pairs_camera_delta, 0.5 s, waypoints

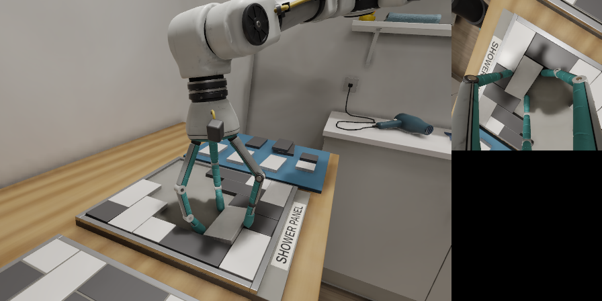R -5 116 469, 10 96 27, -91 -2 41, 73, tips 0 -44 200, 38 22 199, -36 21 199. Base. Camera 303, 8 -93 -36

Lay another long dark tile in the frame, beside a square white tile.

position x=+6 y=-30 z=-12 rotation rx=+7.3 ry=-5.2 rz=+15.5 grip=+4 thumb thumb_x=+0 thumb_y=+0 thumb_z=+0 index index_x=+1 index_y=+1 index_z=+0 middle middle_x=-3 middle_y=+1 middle_z=+0 | base forward=+0 left=+0 turn_left=+0.0
